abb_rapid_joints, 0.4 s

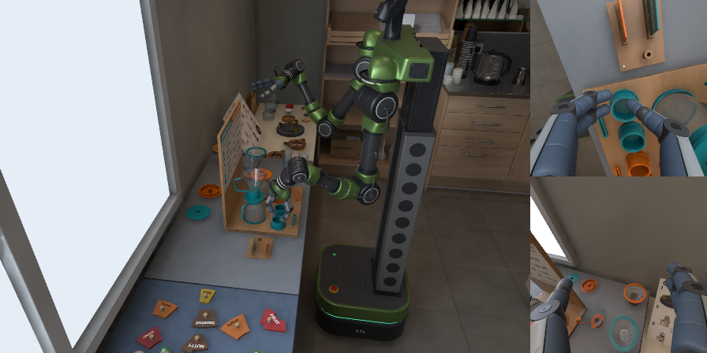R joints 23 22 127 82 -103 71, 597 -219 397, 85 40 -34, 42 -91 0, 126, tips 0 -75 146, 12 74 147, -12 74 147. L joints 30 -6 130 26 -92 139, 414 367 95, 2 7 -100, 95 -30 0, 20, tips 0 19 145, 12 -18 146, -12 -19 146. Torso joints 573. Base. Camera 248 1663 1075, 14 -84 -52, -99 -16 -1
T_ROB_R: MoveAbsJ [23.1,21.9,126.9,81.8,-102.7,71.0], vmax, fine, tool0;
T_ROB_R: g_MoveTo 126.1;
T_ROB_R: Set_thumb [0.0,-74.9,145.6];
T_ROB_R: Set_index [11.5,73.7,146.7];
T_ROB_R: Set_middle [-11.5,73.7,146.7];
T_ROB_L: MoveAbsJ [30.4,-6.1,130.3,26.2,-92.5,139.4], vmax, fine, tool0;
T_ROB_L: g_MoveTo 19.7;
T_ROB_L: Set_thumb [0.0,18.6,144.6];
T_ROB_L: Set_index [11.5,-17.7,146.1];
T_ROB_L: Set_middle [-11.5,-18.6,146.0];
Set_torso [572.6];
Set_base [0.0,0.0,0.0];

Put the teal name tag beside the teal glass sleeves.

T_ROB_R: MoveAbsJ [23.1,21.9,127.0,81.8,-102.7,71.0], vmax, fine, tool0;
T_ROB_R: Set_thumb [0.0,-74.8,145.6];
T_ROB_L: MoveAbsJ [31.8,5.3,117.5,14.6,-84.4,147.3], vmax, fine, tool0;
T_ROB_L: g_MoveTo 23.0;
T_ROB_L: Set_thumb [0.0,20.5,145.6];
T_ROB_L: Set_index [11.5,-20.1,146.4];
T_ROB_L: Set_middle [-11.5,-19.6,147.2];
Set_base [0.1,0.0,0.0];
